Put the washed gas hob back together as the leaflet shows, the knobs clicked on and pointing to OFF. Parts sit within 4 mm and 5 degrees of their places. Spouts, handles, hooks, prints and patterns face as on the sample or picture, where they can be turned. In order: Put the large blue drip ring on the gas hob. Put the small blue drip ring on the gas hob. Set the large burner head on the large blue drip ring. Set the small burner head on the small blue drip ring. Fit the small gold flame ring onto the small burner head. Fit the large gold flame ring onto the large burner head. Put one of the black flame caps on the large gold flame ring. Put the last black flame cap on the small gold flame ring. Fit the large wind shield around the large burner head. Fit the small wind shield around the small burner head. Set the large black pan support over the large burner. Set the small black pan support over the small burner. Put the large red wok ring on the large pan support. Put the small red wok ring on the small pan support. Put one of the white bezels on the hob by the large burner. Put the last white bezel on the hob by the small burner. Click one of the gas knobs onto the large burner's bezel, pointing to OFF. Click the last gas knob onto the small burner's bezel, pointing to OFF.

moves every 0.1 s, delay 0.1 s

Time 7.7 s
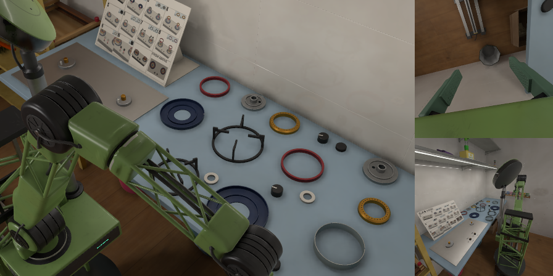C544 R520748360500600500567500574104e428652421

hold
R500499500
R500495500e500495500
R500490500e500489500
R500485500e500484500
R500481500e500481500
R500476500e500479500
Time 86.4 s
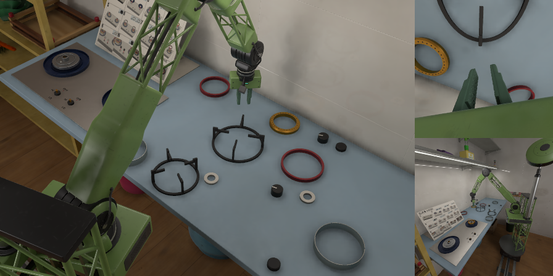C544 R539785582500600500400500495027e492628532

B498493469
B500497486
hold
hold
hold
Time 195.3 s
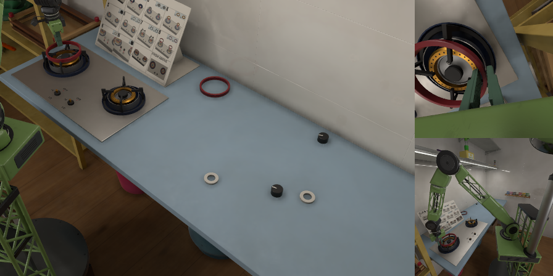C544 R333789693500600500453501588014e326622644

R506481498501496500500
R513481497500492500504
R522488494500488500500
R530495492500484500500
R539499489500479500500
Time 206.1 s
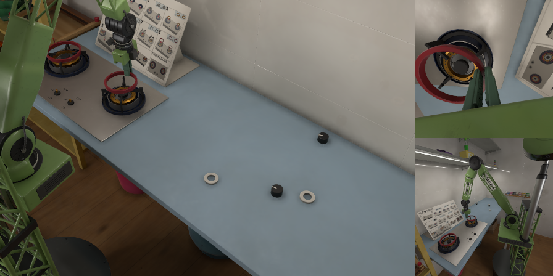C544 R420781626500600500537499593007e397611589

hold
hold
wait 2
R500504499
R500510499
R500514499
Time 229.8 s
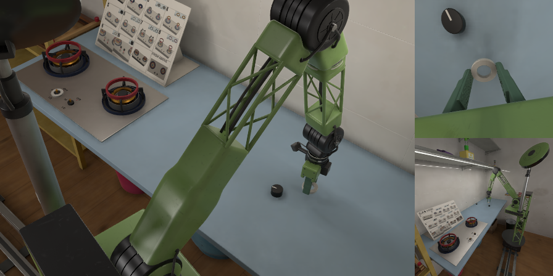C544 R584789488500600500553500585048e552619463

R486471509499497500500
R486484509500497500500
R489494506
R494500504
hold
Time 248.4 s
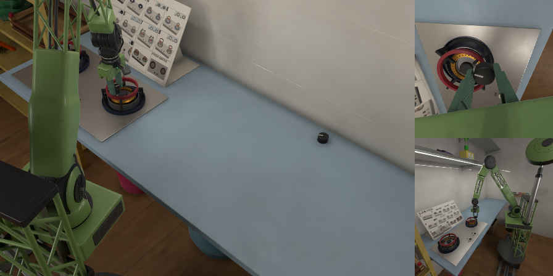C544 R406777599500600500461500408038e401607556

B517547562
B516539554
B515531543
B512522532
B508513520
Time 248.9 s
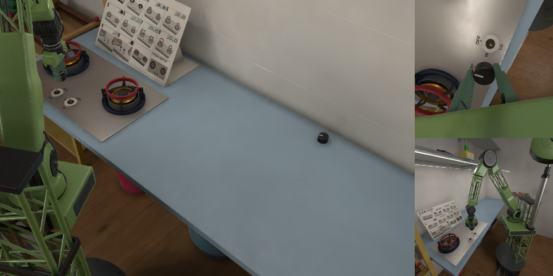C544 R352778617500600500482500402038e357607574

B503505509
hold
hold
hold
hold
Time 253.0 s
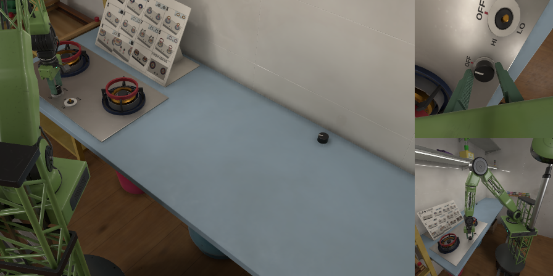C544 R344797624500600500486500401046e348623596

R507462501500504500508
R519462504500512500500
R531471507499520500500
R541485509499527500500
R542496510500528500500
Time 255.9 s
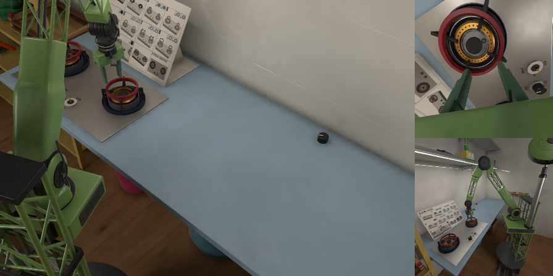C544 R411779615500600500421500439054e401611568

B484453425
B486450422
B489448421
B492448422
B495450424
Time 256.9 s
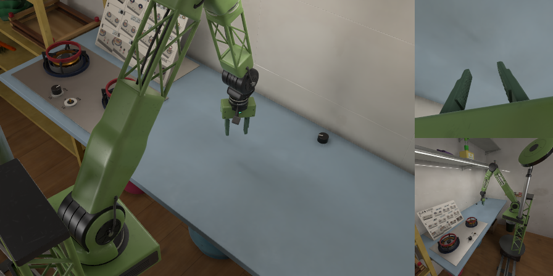C544 R530779535499600500401499490054e496611501

B505478464
B504484474
B502491485
hold
hold
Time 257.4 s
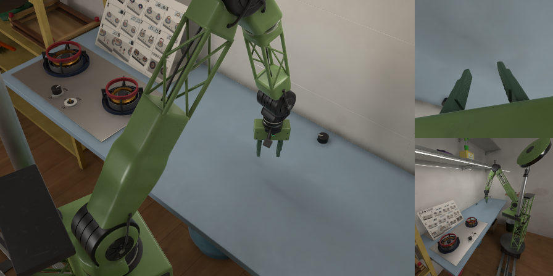C544 R551779512500600500400500502054e514611483

hold
hold
R506500504
R513500510
R523501518
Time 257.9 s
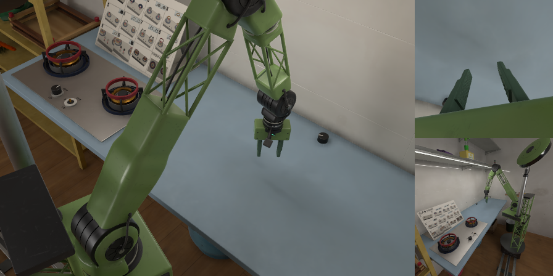C544 R552779513500600500400500502054e514611483

R532500524
R538501529
R541500531
R541500532
R542500532
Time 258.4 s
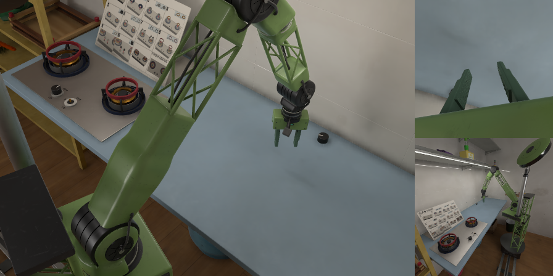C544 R570779526499600500400499502054e522618489

R542501532
R542501532
R541500532
R541500531
R540501530
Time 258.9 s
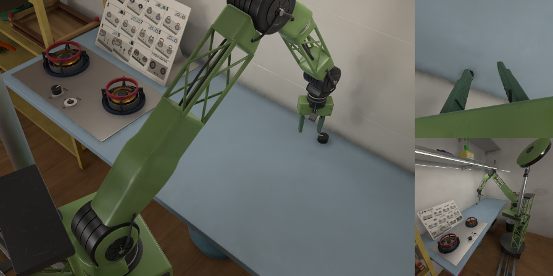C544 R593779544499600499400499502054e532630496

R536501528
R526500520
R516500512
R508500506
hold
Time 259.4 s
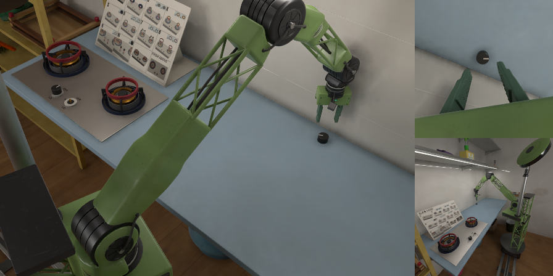C544 R609779556499600500400499502054e540641502

hold
hold
hold
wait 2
R499500501
hold
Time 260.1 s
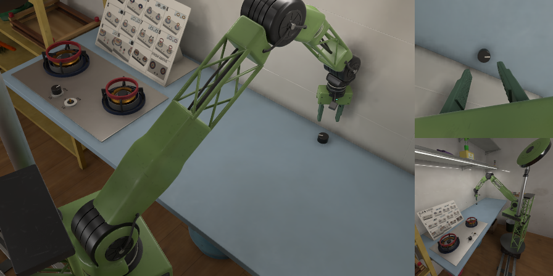C544 R610779557500600500400500502054e540642502

hold
hold
R500504500500504500500
R500509500501509500500
R500518500502516500500
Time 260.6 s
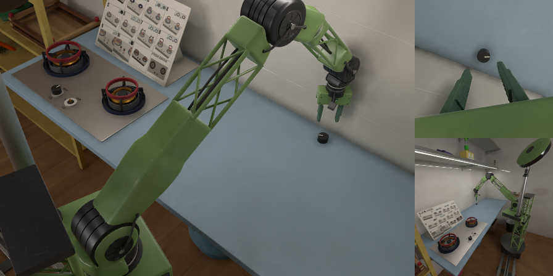C544 R609780557500600500400500506054e540642503

R500527500502521499500
R500537500502519499500
R500540500502513500500
R500533500501507500500
R500523500
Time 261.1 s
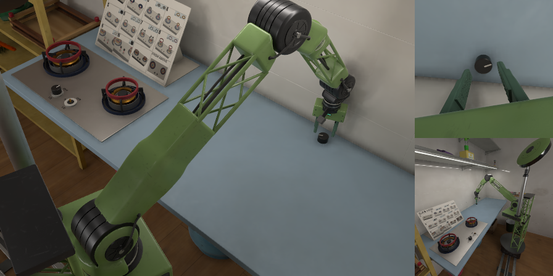C544 R609798557501600503407499536054e545650506

R499515499
R500511499500500500460
R500505500500500500460
R500501501500499500460
R501500501500499500460
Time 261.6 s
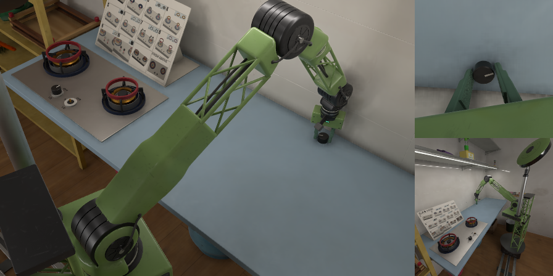C544 R609804557501600503407500536039e548654508

R501500501500500500490
R500500500500501500490
R500500500500500500490
hold
R500500500
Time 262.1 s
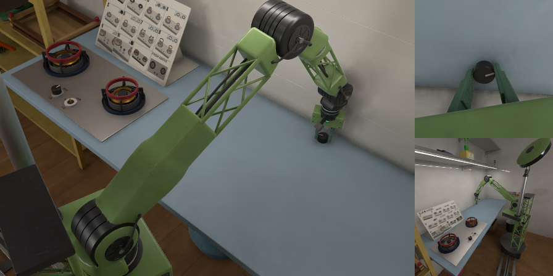C544 R609804557501600503407500536038e548655508

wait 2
R500493500
R500485500
R500471500
R499461500500501500500
R496453499500505500500
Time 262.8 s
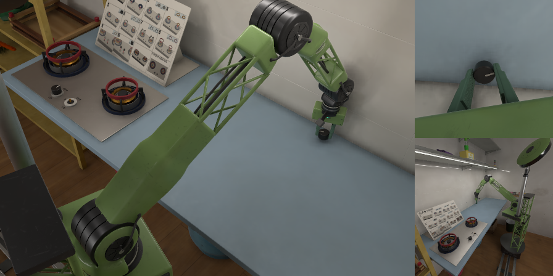C544 R609795557501600503407500536038e544648505

R493453498500511500500
R486466497499522500500
R480482496499530501500
R478494495500534501500
R478498494500535500500
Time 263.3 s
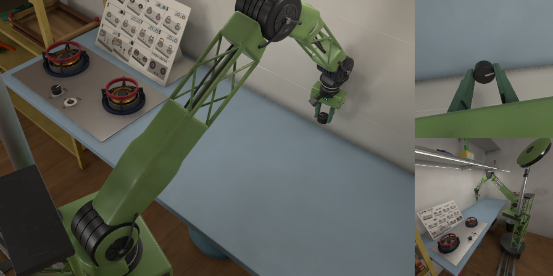C544 R603778556502600502422500563038e536637501

R477499494499534500500
R477501496499534501500
R478500496500535501500
R477499495500535501500
R477500494500535501500
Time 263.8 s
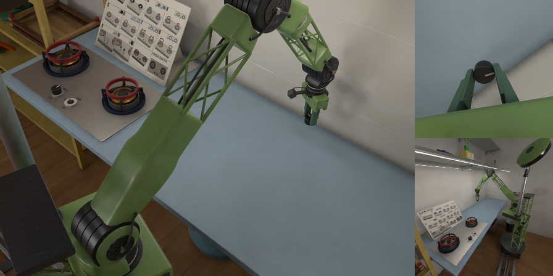C544 R591777553502600501477500597038e529631501

R478501495500535500500
R477500495500534500500
R476499495500534501500
R477500495500535501500
R478500495500535501500
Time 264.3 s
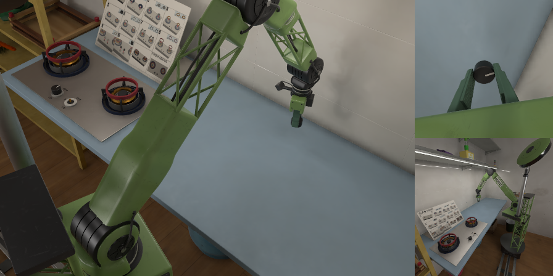C544 R578777550502600500541500591038e522626500

R477499496500535500500
R477500496500535500500
R477500495500534501500
R478500495501534501500
R478500495501535500500
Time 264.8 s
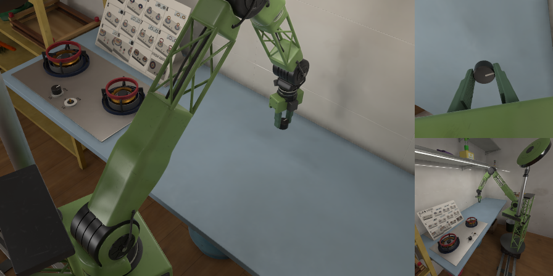C544 R566777548500600499588500547038e516621500

R477500496500534500500
R479500497500531500500
R482500496500527500500
R487500497500521501500
R491499498500514501500
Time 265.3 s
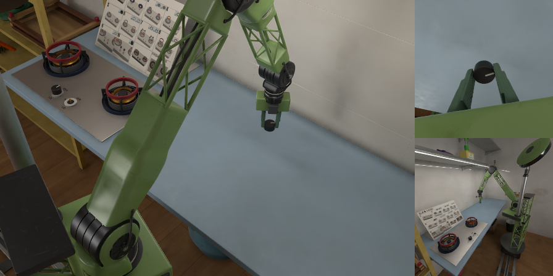C544 R555777546500600500599500488038e511617500

R496500499500507500500
hold
R500500500
hold
B500501501
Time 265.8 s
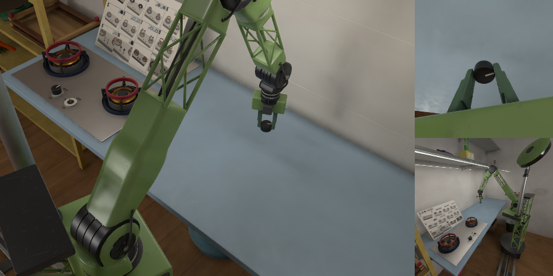C544 R552777545500600500597500475038e509617500

B500501505
B500502513
B499503523
B498504533
B499505542
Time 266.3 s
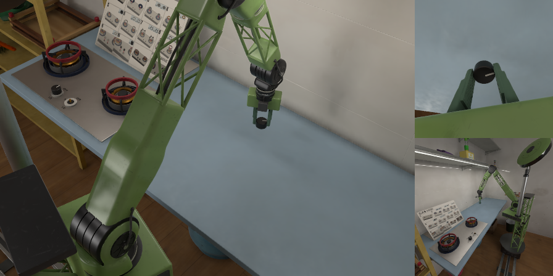C544 R547777551500600500598500479038e505617503

B499507550
B498508557
B498509564
B499510570
B500511574
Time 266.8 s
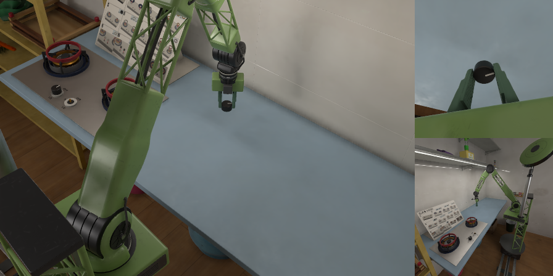C544 R514777575500600500600500499038e483617521

B500511577
B500511579
B501512580
B502512580
B503511579
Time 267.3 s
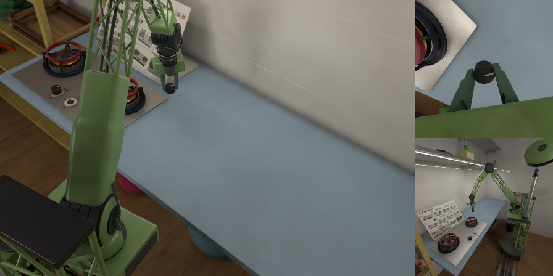C544 R458777600500600500596500528038e444617539

B504510576
B504510572
B503509567
B504508561
B504506554
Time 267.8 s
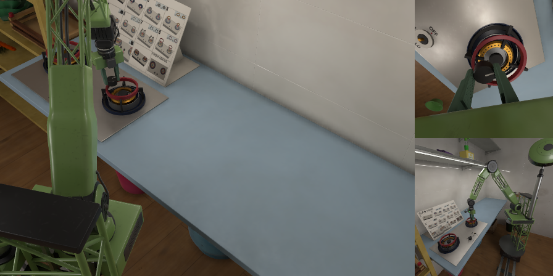C544 R401777610500600500584500554038e405617547

B503505546
B503504538
B502503529
B501502519
B501501510
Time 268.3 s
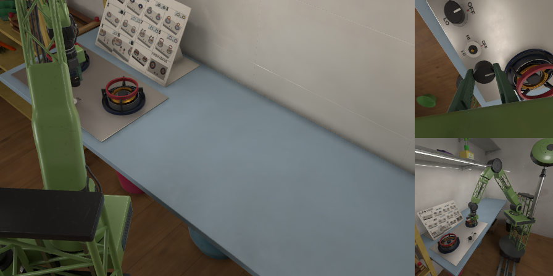C544 R368777608500600500574500567038e382617547

hold
hold
hold
hold
hold
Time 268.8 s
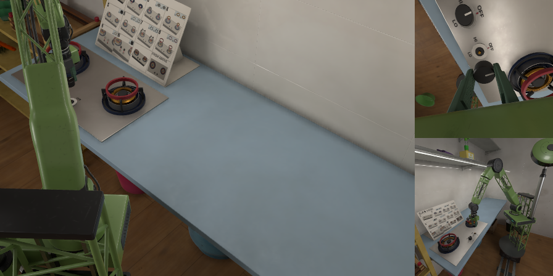C544 R365777608500600500573500568038e380617547

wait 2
R498505500
R495513501499501499500
R491525502
R489534503499501498500
R492535502
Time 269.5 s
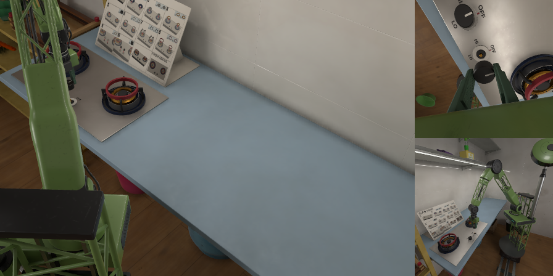C544 R363783608501600499574500567038e377621551

R496532501
R500523500500500500500
R500515500
R500510500
R500509500
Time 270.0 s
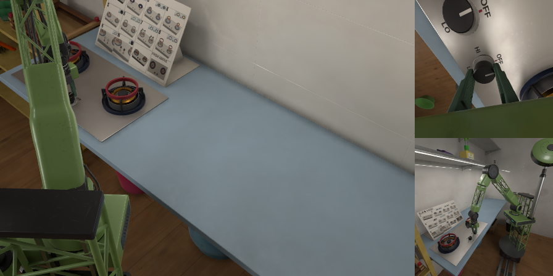C544 R360798609502600498574499567038e373631561

R500507500
R500505500
R500506500
R500508500
R500510500
R500512500
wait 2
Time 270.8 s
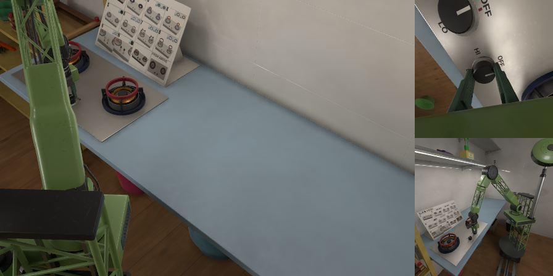C544 R360800609502600498574500567038e372632562

R500509500
R500506500
R500502500
R500499500
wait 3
R500499500500500500510
R500499500500500500508
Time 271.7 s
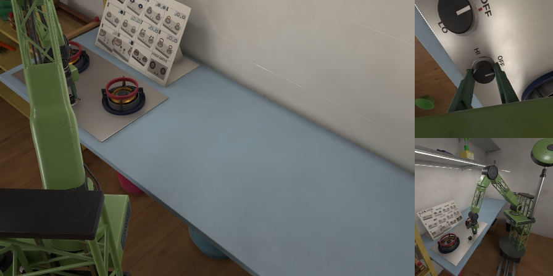C544 R360800609502600498574500567038e372632562

hold
hold
R500496500
R500490500
R501479499500500500540
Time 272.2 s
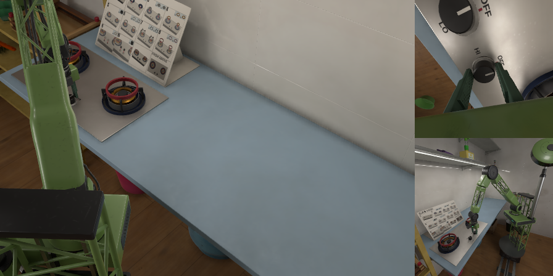C544 R360799609502600498574500567046e373632562

R501467499500500500540
R502458492500500500540
R504456481500500500540
R507460470501500501531
R509465463
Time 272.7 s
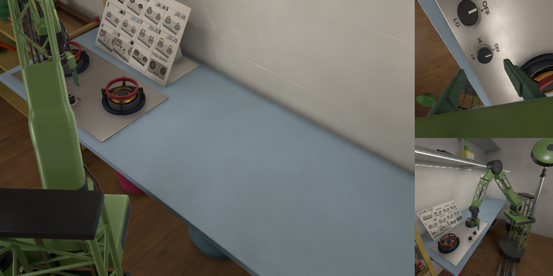C544 R362781605502600498574500567087e376619548

R510469461
R509472462500500501500
R508477469
R506484479
R502492489500500500500
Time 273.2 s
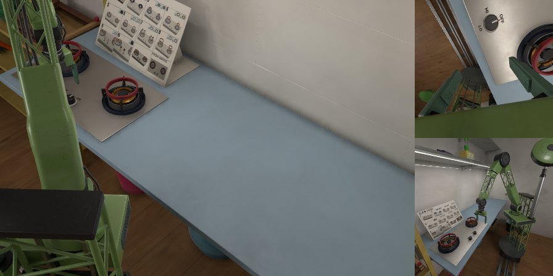C544 R366764585500600500574500567104e382602527

R500497496
hold
hold
hold
hold
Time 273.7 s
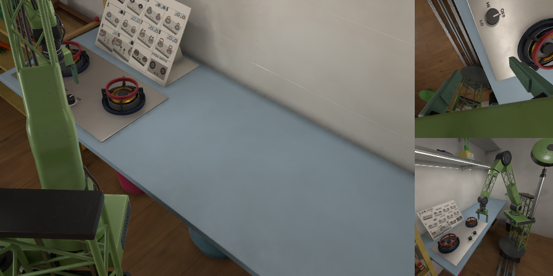C544 R367762582500600500574500567104e383600524

hold
R501500500
hold
hold
hold
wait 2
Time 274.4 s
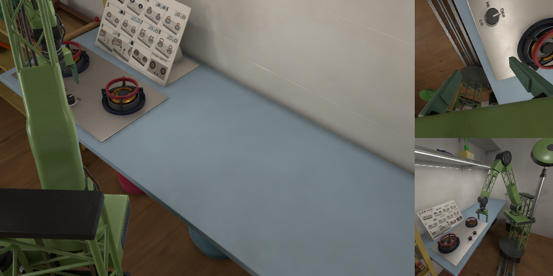C544 R367762582500600500574500567104e383600524

hold
hold
hold
hold
hold
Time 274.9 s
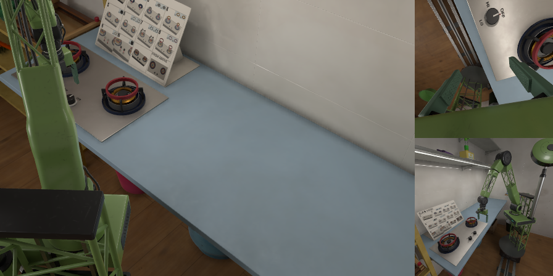C544 R367762582500600500574500567104e383600524

done
